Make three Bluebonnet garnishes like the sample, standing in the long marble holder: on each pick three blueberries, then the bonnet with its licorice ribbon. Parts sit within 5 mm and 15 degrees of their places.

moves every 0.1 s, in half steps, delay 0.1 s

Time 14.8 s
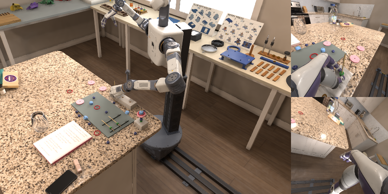C539 R423708758500600500405500467096t515488623i521606624m504606625r487607622l472604602e501715788 L451760585484576563597499525005t515468624i516441626m506456567r490458558l478459553e545692518

Lt501505499i500495499
Lt500505500i499493499m500501503r500501503l500501502
Lt499502500i499495500m500502504r500502503l501502503
Lm500502504r500502504l501502503
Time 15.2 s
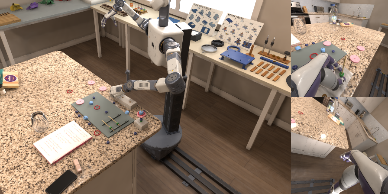C539 R423708758500600500405500467096t515488623i521606624m504606625r487607622l472604602e501715788 L451760585484576563597499525011t515473624i516436625m506456567r490459559l478460554e545692518

Lt500499500m500500502r500501503l501501503
Li500501500m500500502
Lr500500502
Lm500499502r500500502l500500501
hold
Lr500499501l500499501
L502490494m500499501
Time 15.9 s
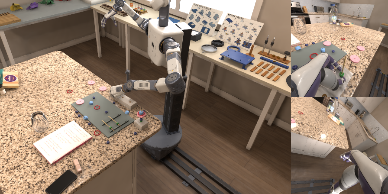C539 R423708758500600500405500467096t515488623i521606624m504606625r487607622l472604602e501715788 L451760585484576563597499525012t515473624i515433626m507457573r490460565l479462558e545692518

L504472484
L492460474498500500500t500503500i500498500
Re500502500 L470464470492500498500e484462500
L438476472482500496500t500502500e446460502
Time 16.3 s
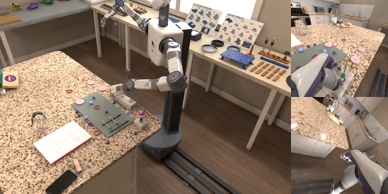C539 R423708758500600500405500467096t515488623i521606624m504606625r487607622l472604602e501715788 L451756582484576563597499525013t515473624i515433626m507457574r490460566l479461559e547689517

L408488473470500494500
L390498475464500492500
L384504479460500490500
L392514485462500492500
